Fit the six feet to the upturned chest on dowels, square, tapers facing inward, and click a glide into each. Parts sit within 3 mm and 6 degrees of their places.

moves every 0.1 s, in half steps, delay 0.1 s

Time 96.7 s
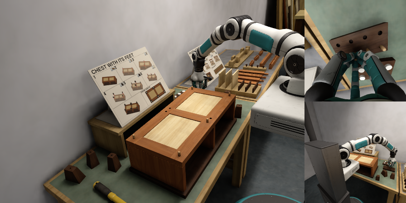C527 R561664594500600500404500529005t500490646i511497647m507509647r494508647l491497648e594549512

R502482499i484505490l518506489
hold
R500498497m490485489l518505488
hold
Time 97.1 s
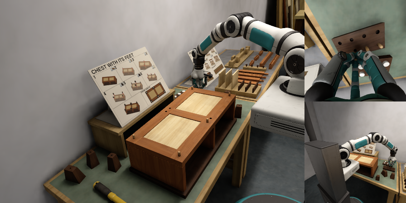C527 R561661594500600500404500529005t500490647i511497647m507509648r494508647l491497648e594547512

R500496497
R500484497500498500500
R501466494500496500500
R500438480500490500500
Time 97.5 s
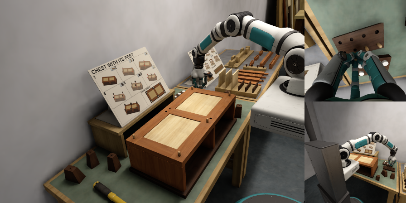C527 R561658593500600500404500527004t500490647i511496647m506509647r494508647l492497648e594545511

R498414464500486500500
R495406441500480500500
R493410418499474498500
R492420400499472498500
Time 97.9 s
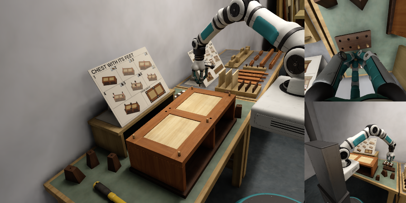C527 R560637578500600500400500510004t500490647i511496647m506509647r494508647l492497648e595523501

R491432392497470500500
R490444384497466500500
R490450380497464500500
R490456377496462498500
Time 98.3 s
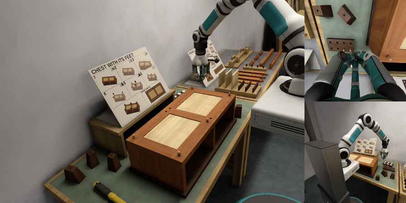C527 R558626556500600500401500488004t500490647i511496647m506509647r494508647l492497648e597503484

R490462377496462498500
R491468376497462500500
R491470376497462500500
R490472374496462501500
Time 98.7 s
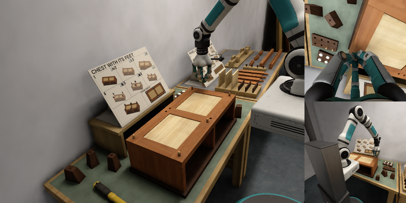C527 R556618526502600499410501456004t500490647i511496647m506509647r494508647l492497648e601491466

R489474376496462501500i484506489m491484489l518506488
R489476376497464500500
R490478374497466500500
R490480374494468499500
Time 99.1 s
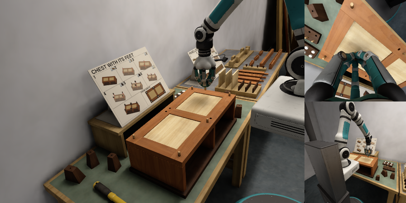C527 R553614502502600498423500436004t500490647i511497647m507509647r494508647l492497648e607484450

R490482374494470499500
R490488374496472501500
R491496376497476502500
R491508392497482500500
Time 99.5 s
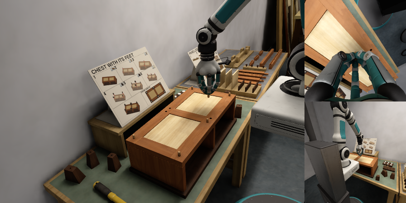C527 R551612471503600497439499421004t500490647i511497647m507509647r494508647l492497648e615481438

R492518413497488500500
R495532446
R499538476498498501500
R501532492
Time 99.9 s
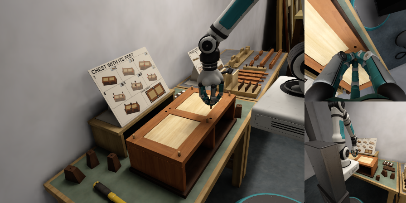C527 R550619461503600497443499418004t500490647i511497647m507509647r494508647l492497648e613481437

R500522500
R501512502
R501506502
hold
